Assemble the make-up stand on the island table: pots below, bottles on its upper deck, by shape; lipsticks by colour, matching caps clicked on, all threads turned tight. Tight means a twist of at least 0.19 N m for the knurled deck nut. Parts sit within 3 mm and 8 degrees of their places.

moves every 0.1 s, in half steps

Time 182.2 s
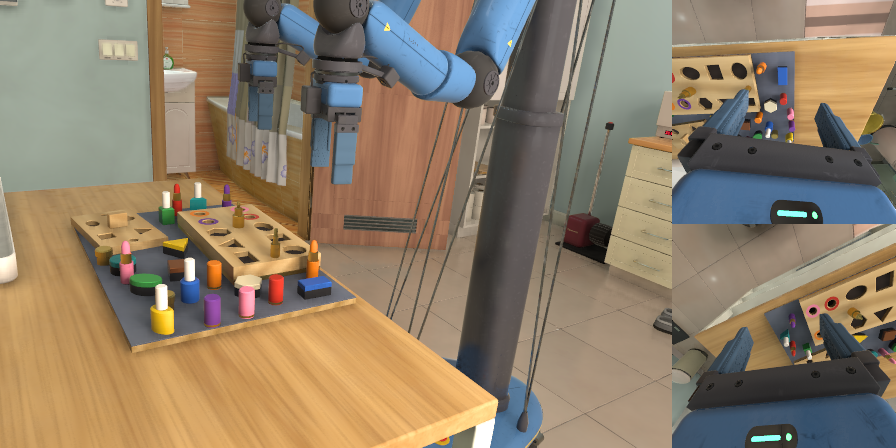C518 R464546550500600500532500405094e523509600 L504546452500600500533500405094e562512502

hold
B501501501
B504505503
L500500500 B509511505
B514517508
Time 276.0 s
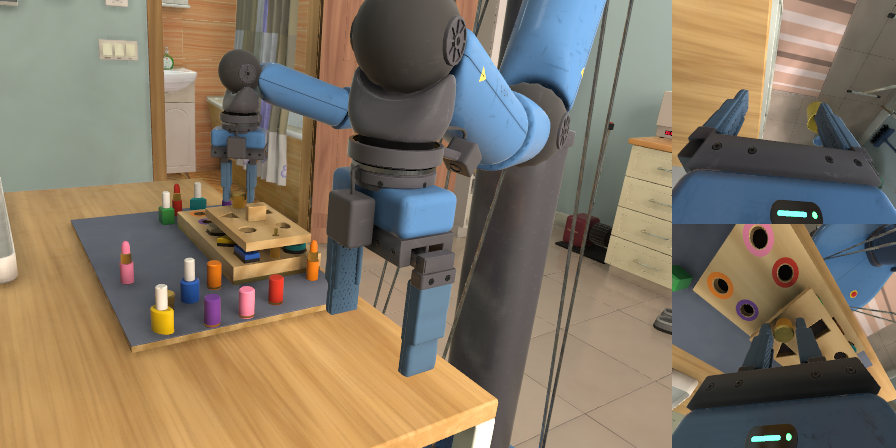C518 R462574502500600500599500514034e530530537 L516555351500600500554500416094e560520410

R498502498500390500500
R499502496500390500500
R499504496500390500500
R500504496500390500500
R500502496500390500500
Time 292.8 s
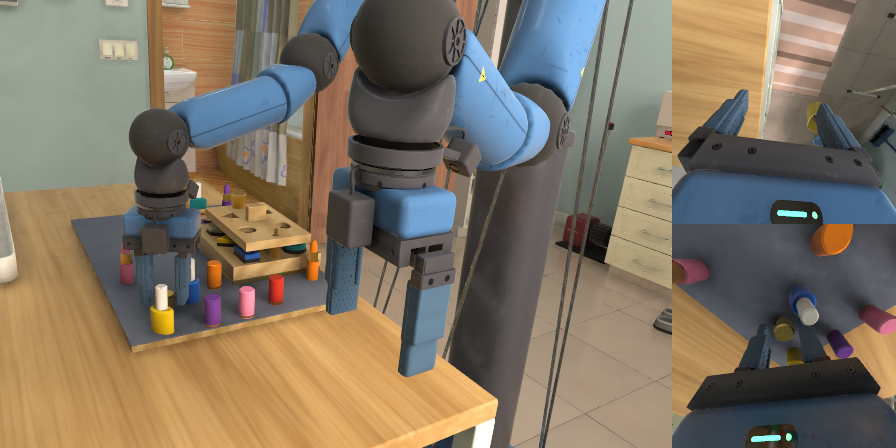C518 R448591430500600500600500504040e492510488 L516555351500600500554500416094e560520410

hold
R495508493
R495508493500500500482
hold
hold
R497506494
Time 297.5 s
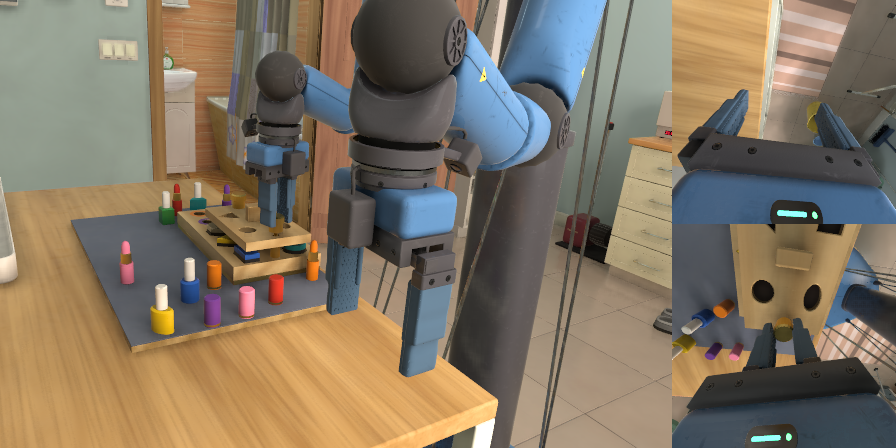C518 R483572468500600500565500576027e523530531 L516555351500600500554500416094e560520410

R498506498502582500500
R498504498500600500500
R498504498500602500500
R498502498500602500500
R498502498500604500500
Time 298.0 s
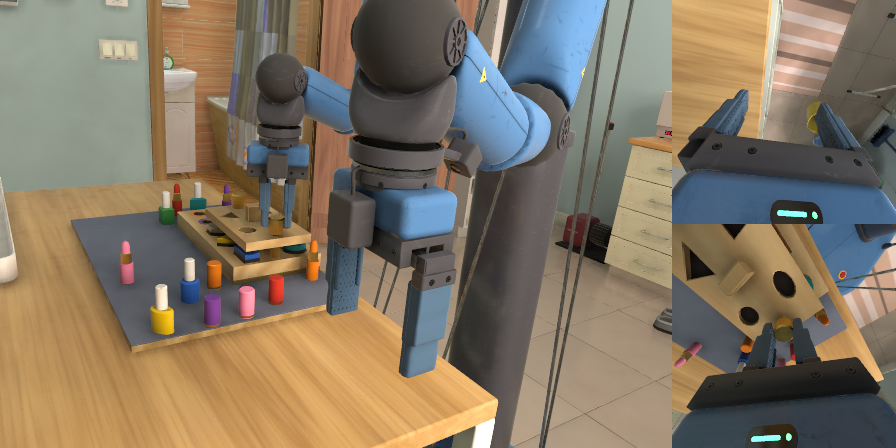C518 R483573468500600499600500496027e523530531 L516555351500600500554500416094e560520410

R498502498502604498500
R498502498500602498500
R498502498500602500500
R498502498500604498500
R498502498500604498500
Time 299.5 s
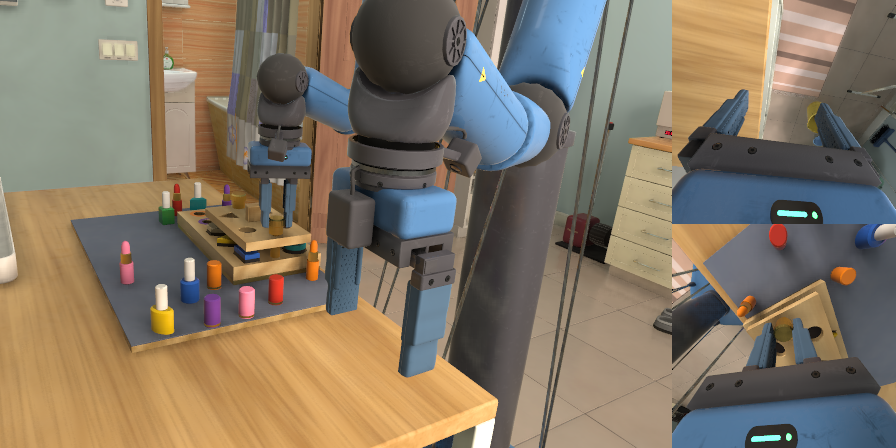C518 R483573468499600499401499485027e523530532 L516555351500600500554500416094e560520410

R496502498500596500510
R496502498500560500507
hold
R498502498500504500500
hold
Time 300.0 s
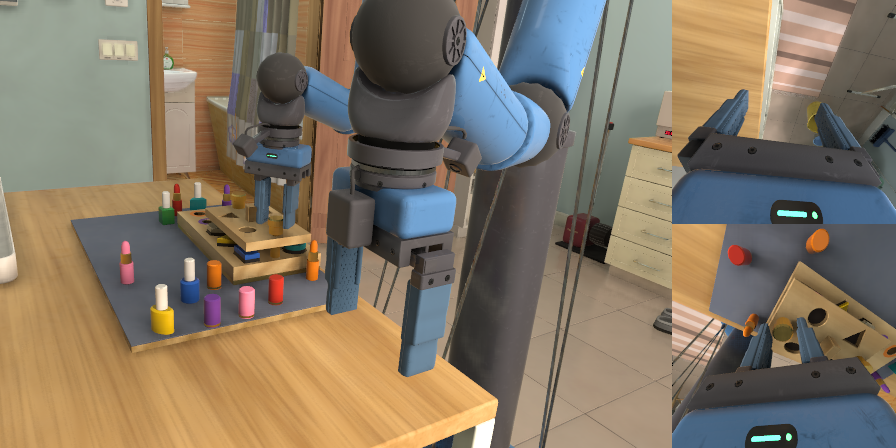C518 R483573469499600500405499531034e523530532 L516555351500600500554500416094e560520410

hold
hold
R499504496
hold
hold
R499504496500452500500
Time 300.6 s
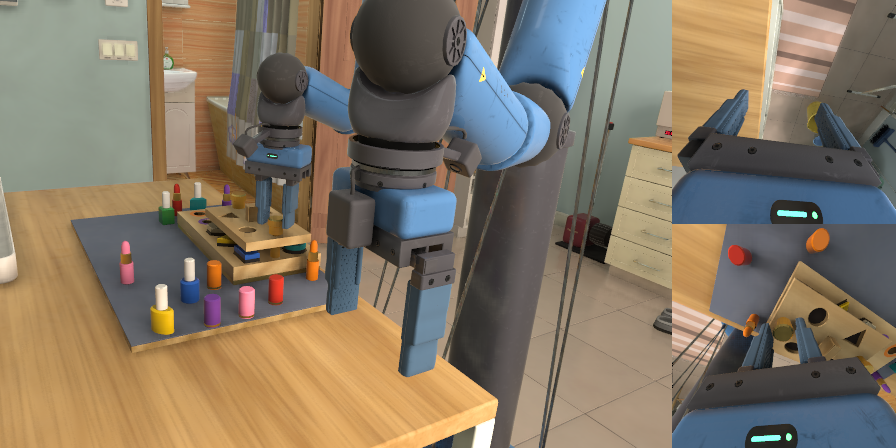C518 R483573469499600500405499531034e523530532 L516555351500600500554500416094e560520410

R499504496500406500500
R500504496500392500500
R500504496500392500500
R498504498500390498500
R498504498500390498500
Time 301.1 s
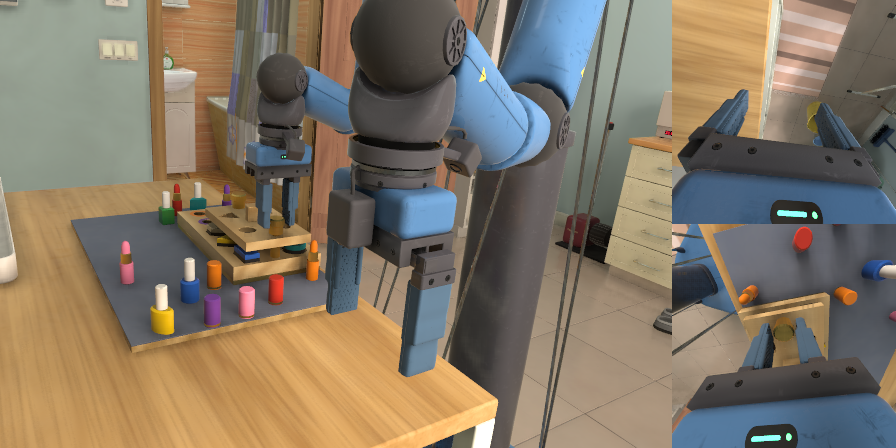C518 R483573469500600499421499439034e523530532 L516555351500600500554500416094e560520410

R499504496500390500500
R500504496500390500500
R500504496500390500500
R499504496500392500500
R499504496500392500500
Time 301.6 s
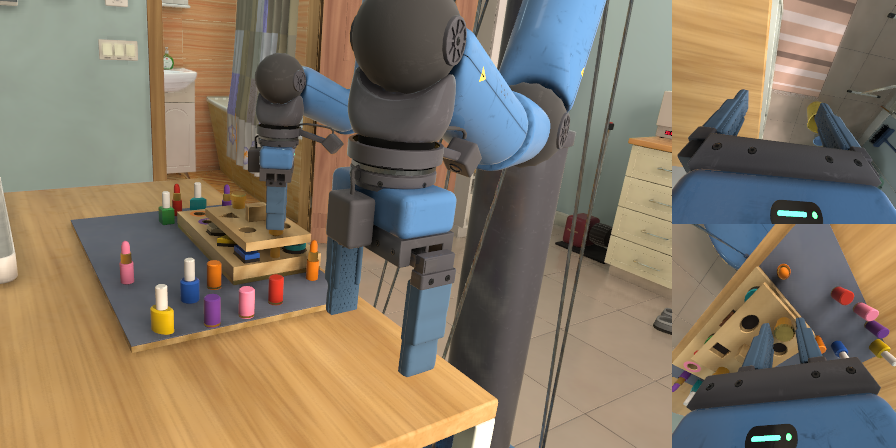C518 R483573468501600499513499401034e523530531 L516555351500600500554500416094e560520410

R499504496500390500500
R499504496500390500500
R498504498502390500500
R498504498502390500500
R499504496500392500500
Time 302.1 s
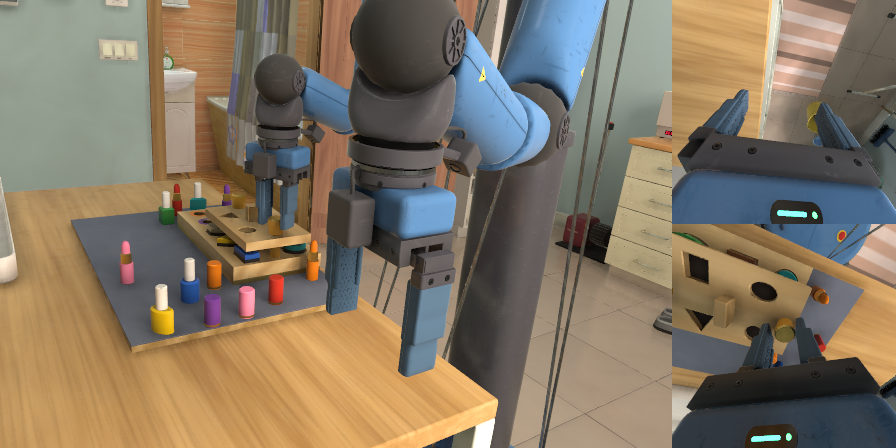C518 R483573469501600501593499462034e523530531 L516555351500600500554500416094e560520410

R499504496500392500500
R499504496500390500500
R499504496500390500500
R499502496500390500500
R499502496500390500500
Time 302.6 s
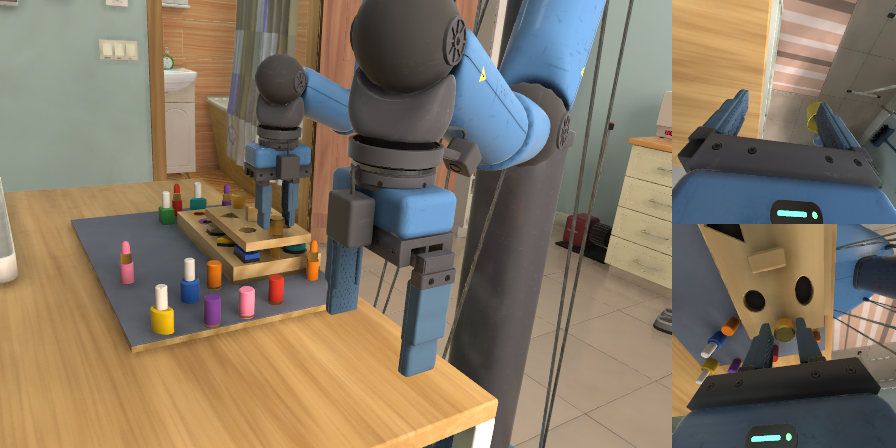C518 R483573468500600501579500561034e523530531 L516555351500600500554500416094e560520410

R499504496500392500500
R498504498500392500500
R498504498500390500500
R499504496500390500500
R499504496500390500500
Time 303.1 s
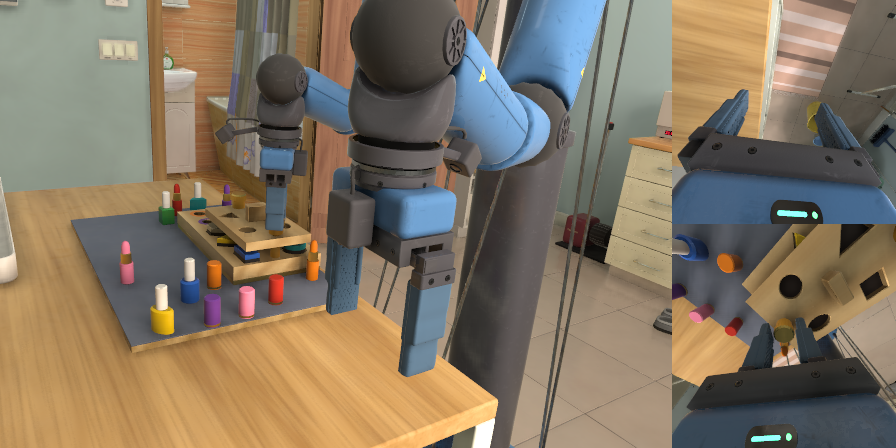C518 R483573468499600500487500599034e523530531 L516555351500600500554500416094e560520410

R499504496502390500500
R499504496502398500500
R500504496500438500500
hold
R498504498500496500500
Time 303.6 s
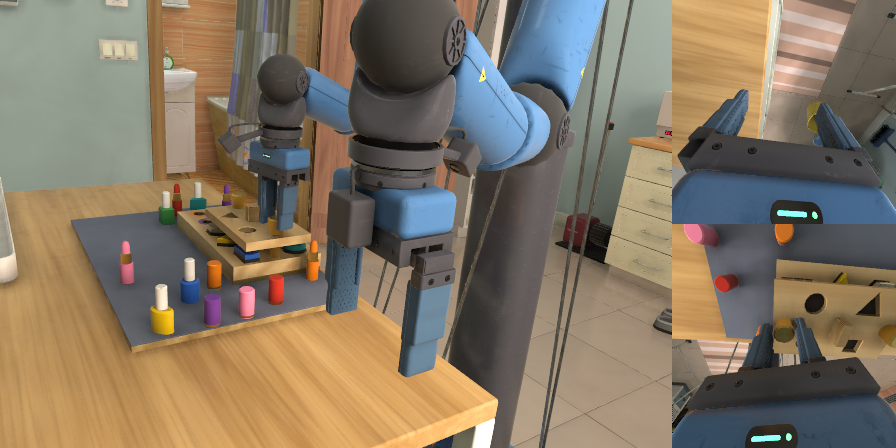C518 R483573468499600500427499568034e523530531 L516555351500600500554500416094e560520410

R498504498500500500488
hold
hold
hold
hold
hold
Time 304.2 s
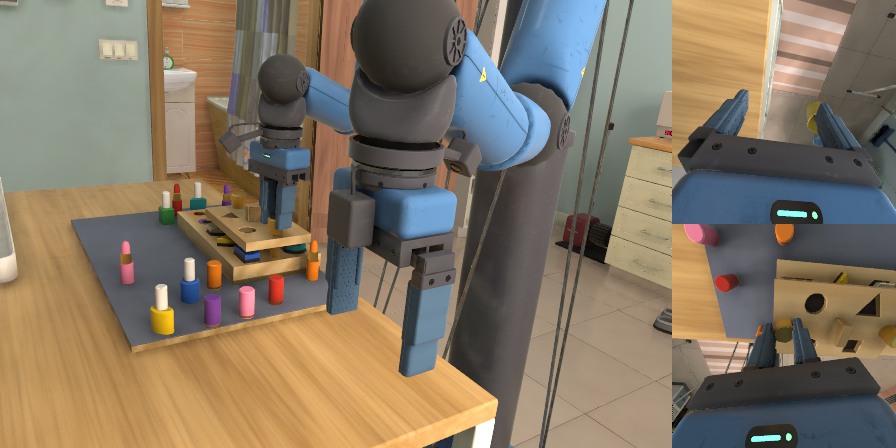C518 R483573468499600499427499568027e523530532 L516555351500600500554500416094e560520410

R498504498500546500500
R498504498500592500500
R498504498500608498500
R498504498500608498500
R498504498500610500500
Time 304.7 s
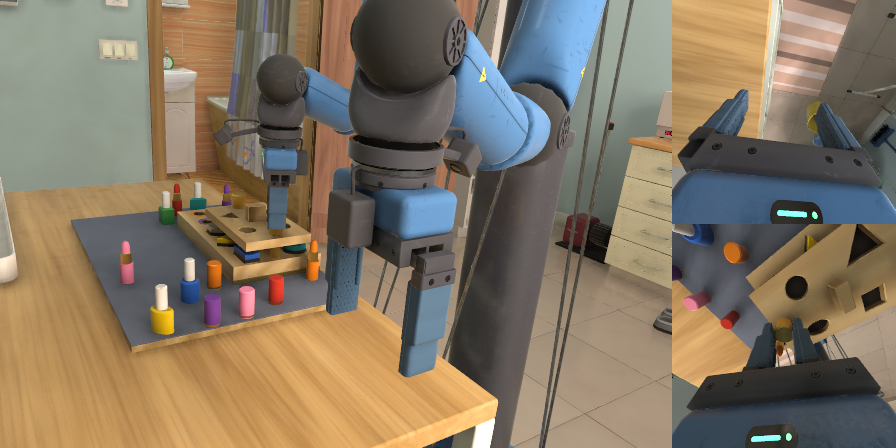C518 R483573468499600500493500600027e523530531 L516555351500600500554500416094e560520410

R499504496502610500500
R499504496502610500500
R499504496500608500500
R499504496500610500500
R499504496500610500500
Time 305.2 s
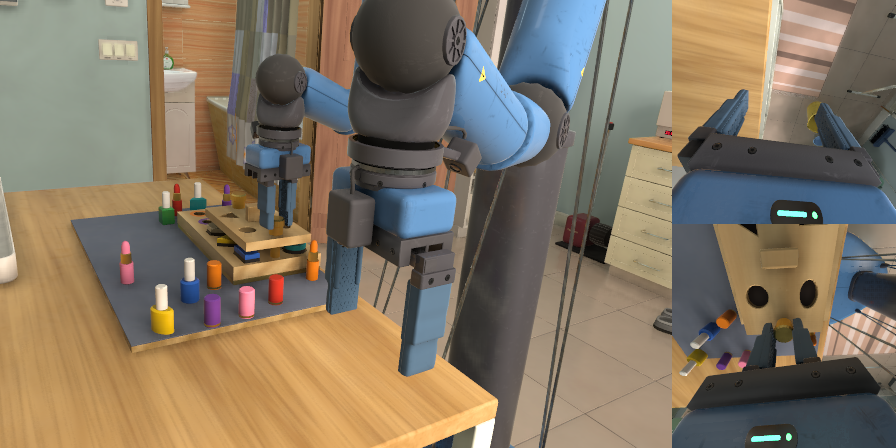C518 R483573468500600501583500556027e523530531 L516555351500600500554500416094e560520410

R499504496500610500500
R499504496500610500500
R499504496500608500500
R499504496500608500500
R499504496500610500500
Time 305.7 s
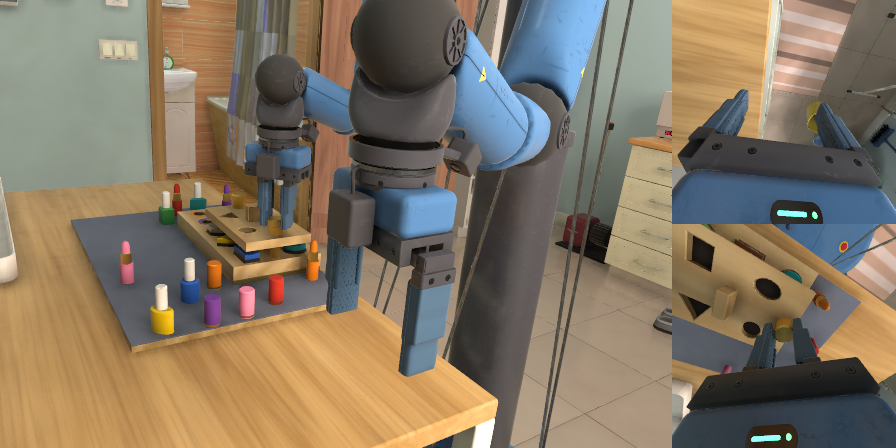C518 R483573469501600500590499456027e523530531 L516555351500600500554500416094e560520410

R497504496500610500500
R497504496500610500500
R497504496500610500500
R497504496500610500500
R497504496500608500500
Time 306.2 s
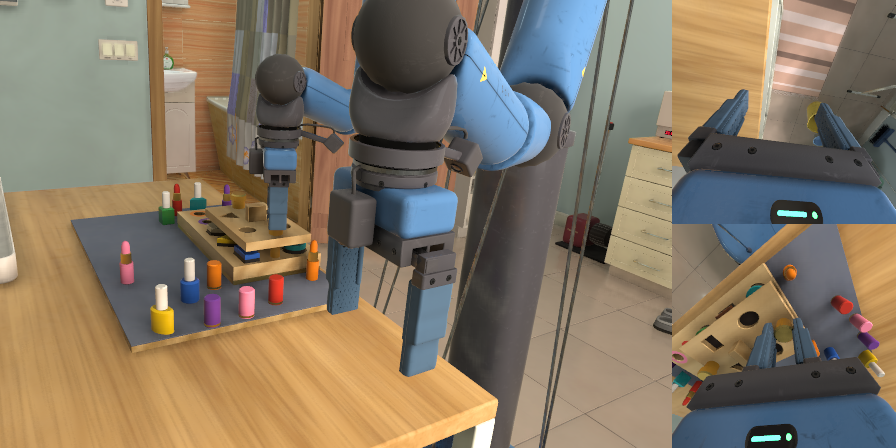C518 R483573468501600499507499400027e523530531 L516555351500600500554500416094e560520410

R497504496500608500500
R497504496500610500500
R497504496500610500500
R497504496500610500500
R496504498500610500500
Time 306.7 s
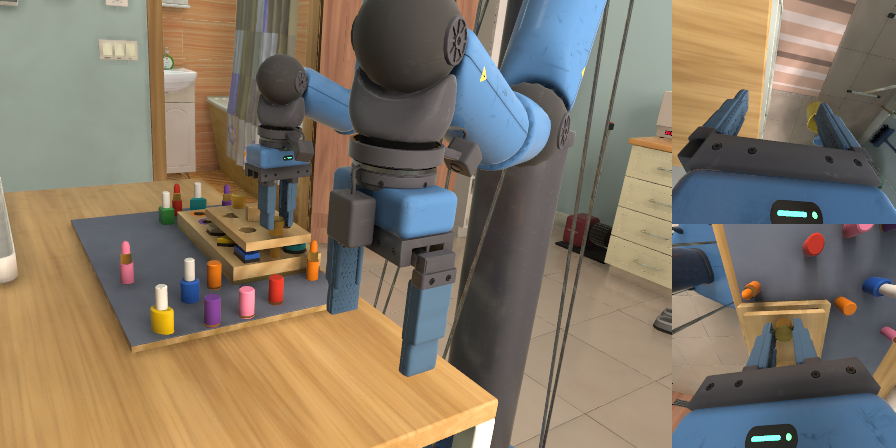C518 R483573468500600499417499444027e523530532 L516555351500600500554500416094e560520410

R496504498500610500500
R496504498500610500500
R496504498500602500510
R496504498502562500507
R498504498502522500500
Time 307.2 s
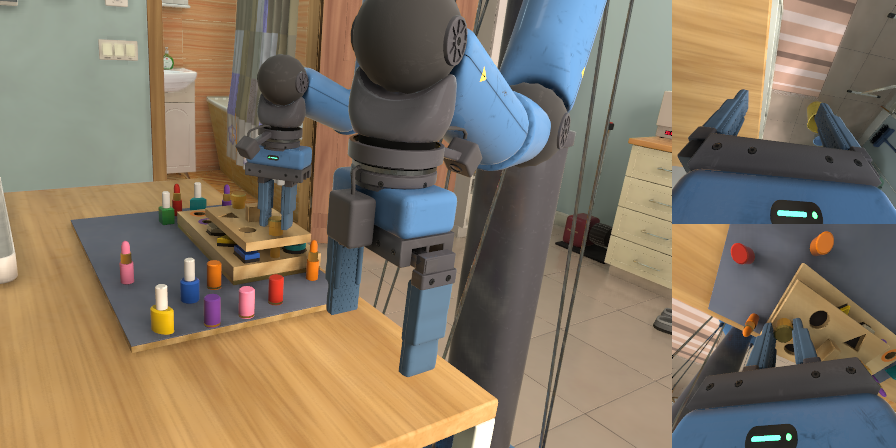C518 R483573468499600499404499529027e523530532 L516555351500600500554500416094e560520410

hold
hold
hold
R499504496
hold
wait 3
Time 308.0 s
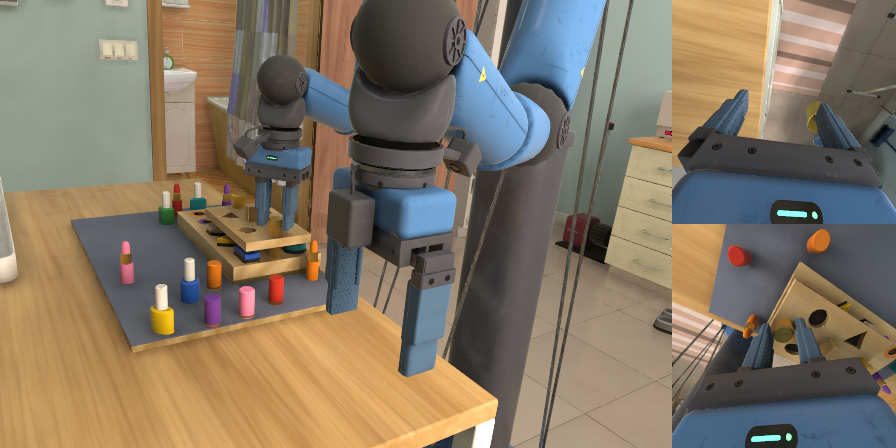C518 R483574468499600500405499531034e523530531 L516555351500600500554500416094e560520410

R498504498500454500500
R500504496500406500500
R500504496500392498500
R499504496500392498500
R499504496500390500500
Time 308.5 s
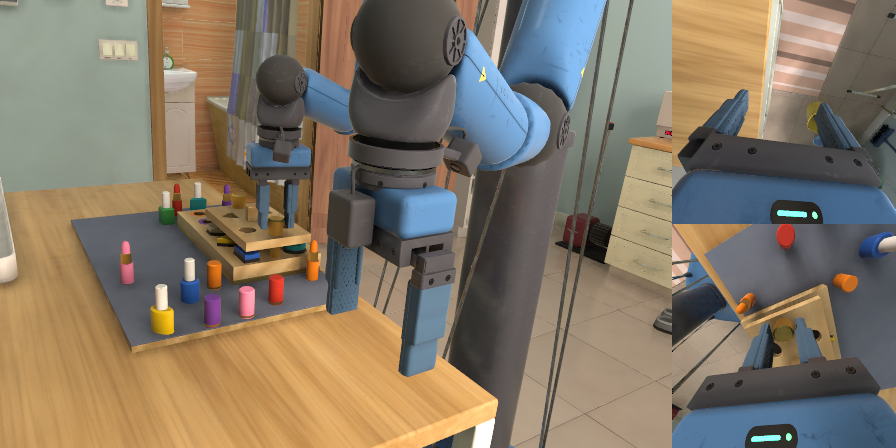C518 R483574468500600499410500457034e523530531 L516555351500600500554500416094e560520410

R500504496500390500500
R500504498500390500500
R498504498500390500500
R499504496500390500500
R499504496500392498500
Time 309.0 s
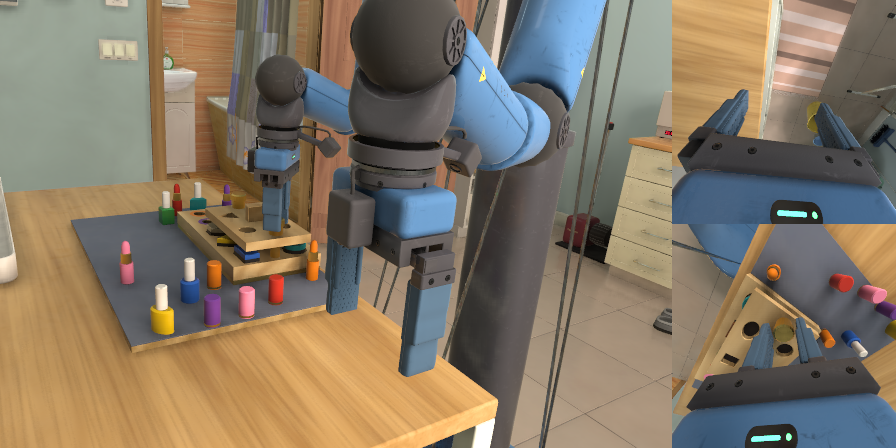C518 R483574468500600499493499400034e523530532 L516555351500600500554500416094e560520410

R499502496502392498500
R499502496500390500500
R500504496500390500500
R500504498500390500500
R498504498500390500500
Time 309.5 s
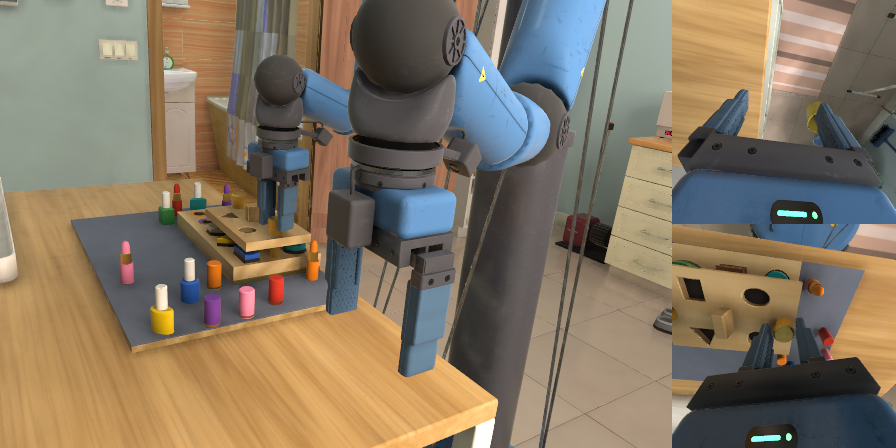C518 R483574468501600500583499444034e523530531 L516555351500600500554500416094e560520410

R498504498500392500500
R499504496500392500500
R499504496500390500500
R499504496500390500500
R499504496500390500500
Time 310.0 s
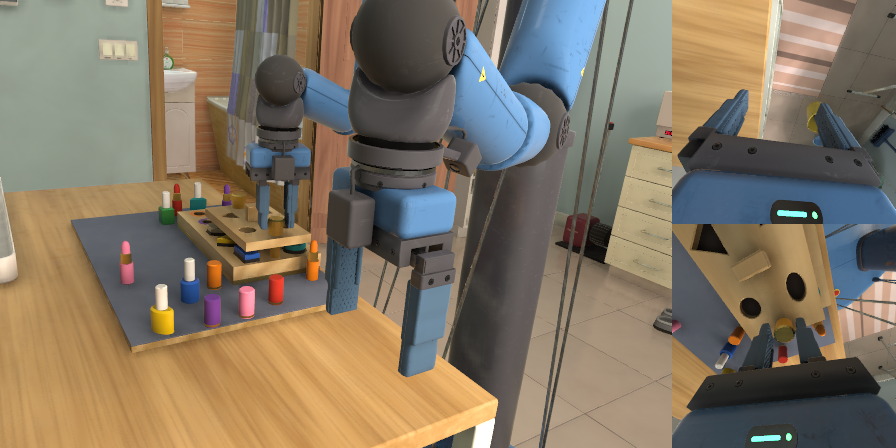C518 R483574468500600501590499543034e523530531 L516555351500600500554500416094e560520410

R499504496500390500500
R498504498500392500500
R498504498500392500500
R499502496500390500500
R499502496500390500500
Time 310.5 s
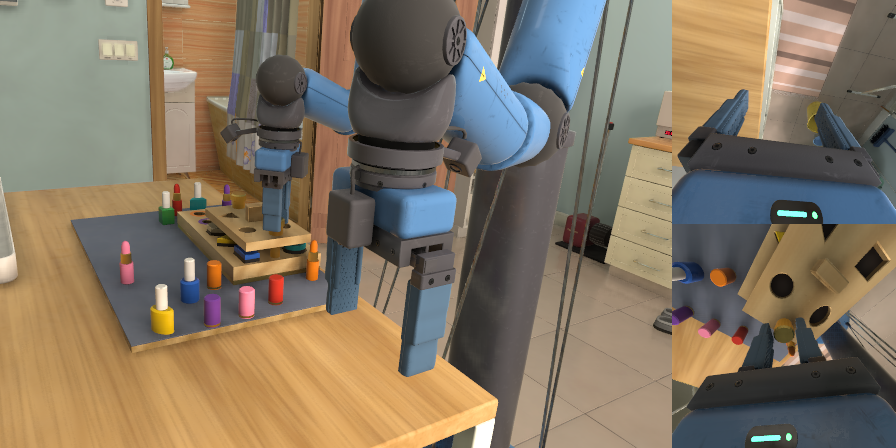C518 R483574468500600500508500600034e523530531 L516555351500600500554500416094e560520410

R499504496500390500500
R499504496500390500500
R498504498500400500500
R498504498500438500500
R499504496500478500500
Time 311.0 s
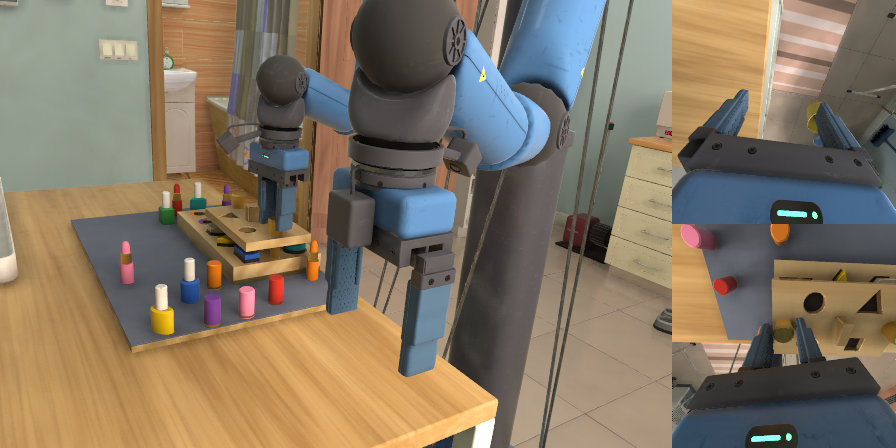C518 R483574468499600500428500569034e523530532 L516555351500600500554500416094e560520410

hold
R500504496500500500488
hold
R498504498
hold
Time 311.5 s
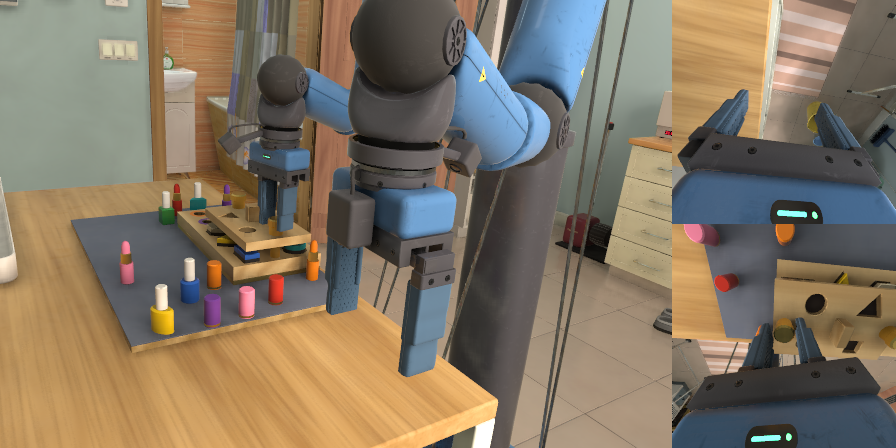C518 R483574468499600499426500568033e523530532 L516555351500600500554500416094e560520410

hold
hold
hold
hold
R498504498502546500500
R498504498502594500500
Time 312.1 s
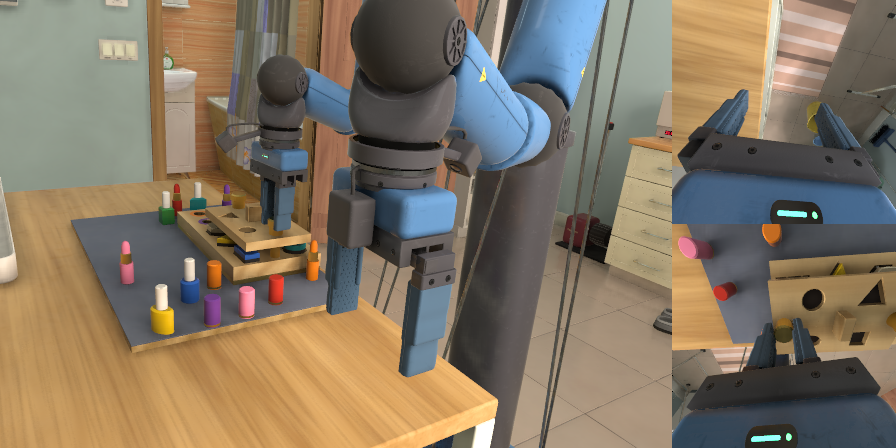C518 R483574468499600500445500584027e523530532 L516555351500600500554500416094e560520410

R498504498502608500500
R498504498502608500500
R498504498502610500500
R498504498502610500500
R499504496500610500500
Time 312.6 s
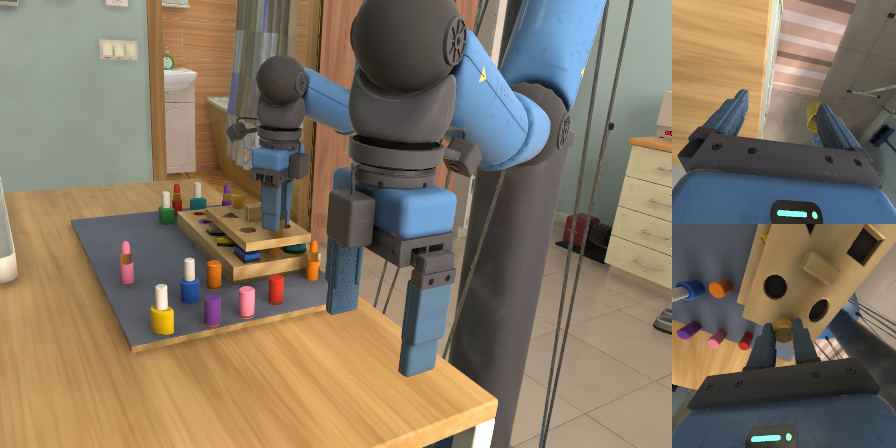C518 R483574468499600500545500590027e523530531 L516555351500600500554500416094e560520410

R499504496500610500500
R499504496500608500500
R499504496500608500500
R499504496500610498500
R499504496500610500500
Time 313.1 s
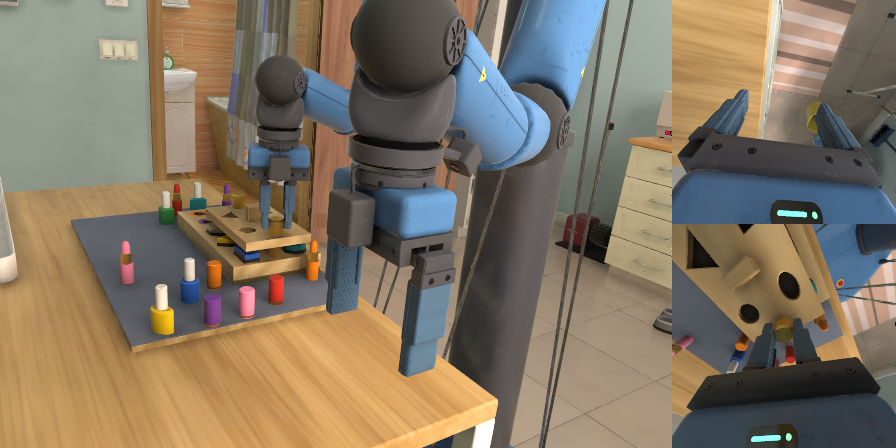C518 R483574469500600500600500507027e523530531 L516555351500600500554500416094e560520410

R499504496500610500500
R499504496500610500500
R499504496500610500500
R497504496500610500500
R497504496500608500500
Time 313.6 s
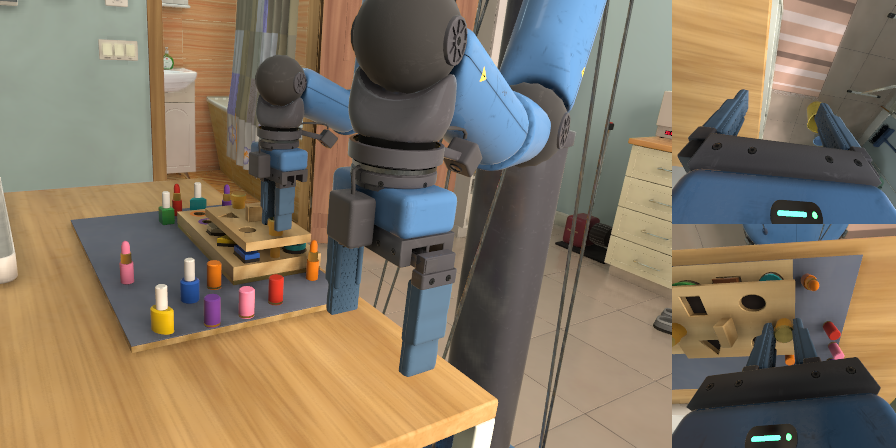C518 R483574468501600500556500417027e523530531 L516555351500600500554500416094e560520410

R497504496500608500500
R497504496500610500500
R497504496500610500500
R497504496500610500500
R497504496500610500500
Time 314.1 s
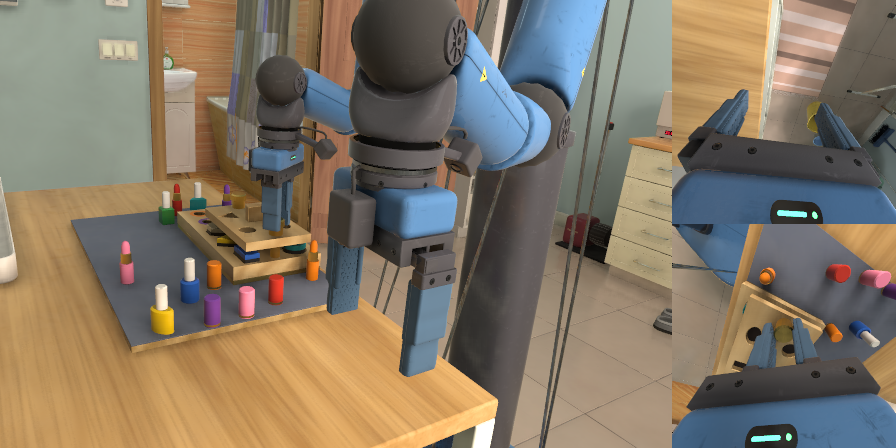C518 R483574468500600499456499410027e523530531 L516555351500600500554500416094e560520410

R497504496500610500500
R497504496500610500500
R496504498500608500500
R496504498500608500500
R496504498500610500500
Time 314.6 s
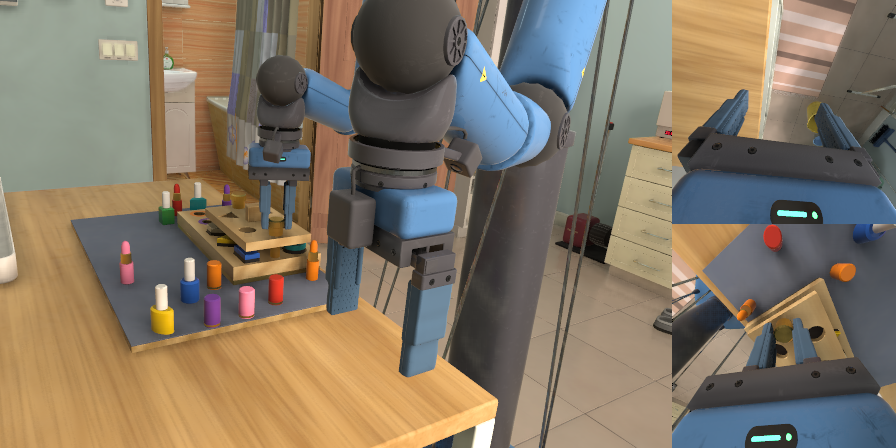C518 R483574468500600499402500482027e523530532 L516555351500600500554500416094e560520410

R496504498502602500510
R496504498502564500507
hold
hold
R498504498500500500500
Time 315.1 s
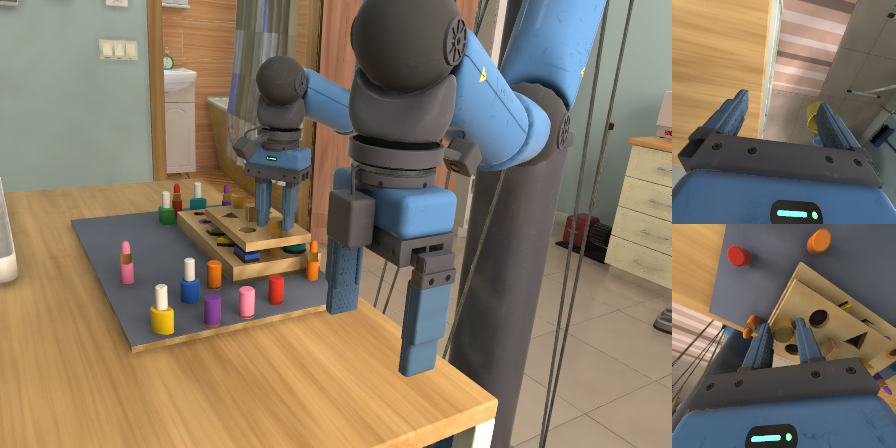C518 R483574468499600499405500531034e523530531 L516555351500600500554500416094e560520410

hold
hold
hold
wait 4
R500504496500454500500
R500504496500406500500
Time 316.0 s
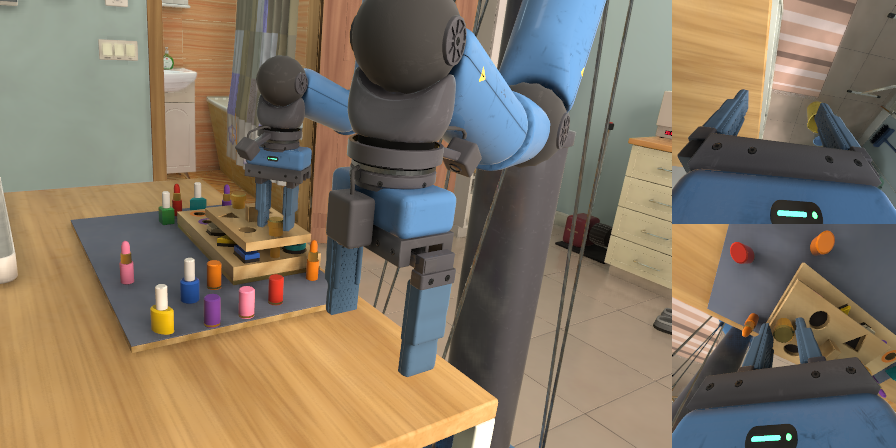C518 R483574468499600499402500517034e523530532 L516555351500600500554500416094e560520410

R499504496500392500500
R499504496500392500500
R499504496500390500500
R500504498500390500500
R500502498500390500500
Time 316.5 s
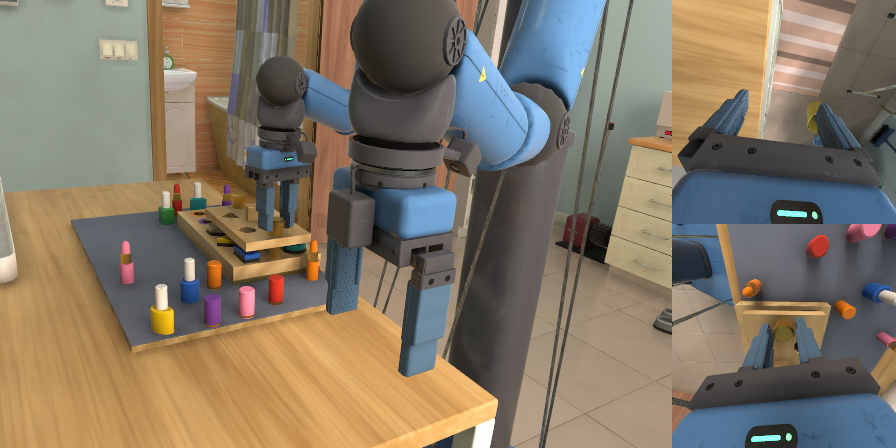C518 R483574468500600499435499424034e523530532 L516555351500600500554500416094e560520410

R499502496500390500500
R499504496500390500500
R499504496502392500500
R498504498502392500500
R500504498500390498500
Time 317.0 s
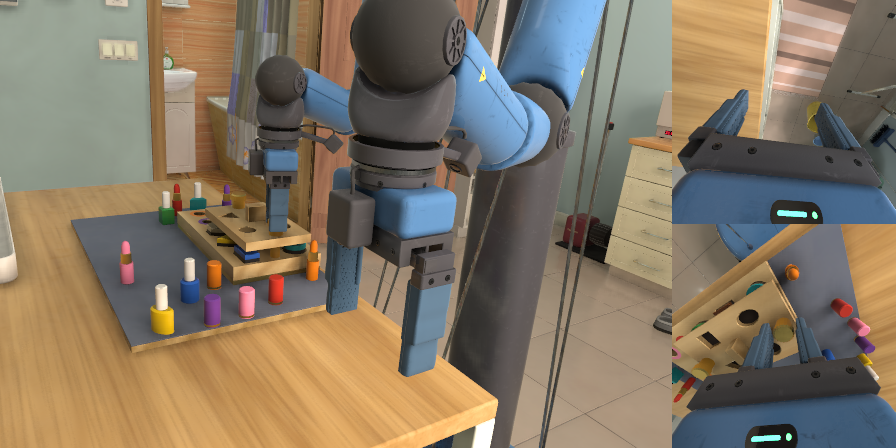C518 R483574468500600499533499406034e523530531 L516555351500600500554500416094e560520410

R500504496500390498500
R499504496500390500500
R499504496500390500500
R499504496500390500500
R499504496500392500500
